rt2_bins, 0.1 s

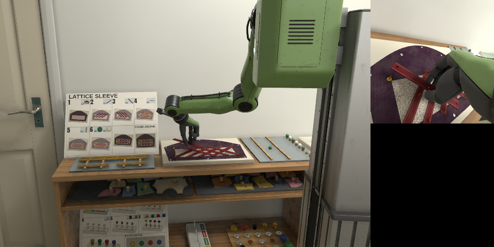R 338 -520 70, -4 -5 -100, -57 -82 7, 15, tips 15 31 124, 24 62 125, 7 62 125, -10 40 63. Base. Camera 233 861 548, 8 -96 -27, -100 -9 0

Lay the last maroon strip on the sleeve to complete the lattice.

0 129 128 126 129 128 129 255 128 128 128 128 128 128 128 128 128 128 128 128 128 128 128
